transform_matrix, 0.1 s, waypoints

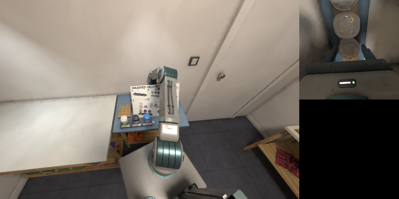R 654 -246 49, 0 0 -100, -94 34 0, 77. Camera -6 115 816, 59 -29 -75, -44 -90 0
matrix: -0.336 -0.942 -0.001 0.654 -0.942 0.336 0.001 -0.246 -0.001 0.001 -1.000 0.049; gripper: 0.077

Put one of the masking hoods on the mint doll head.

matrix: -0.350 -0.937 0.000 0.654 -0.937 0.350 0.003 -0.246 -0.002 0.001 -1.000 0.049; gripper: 0.064
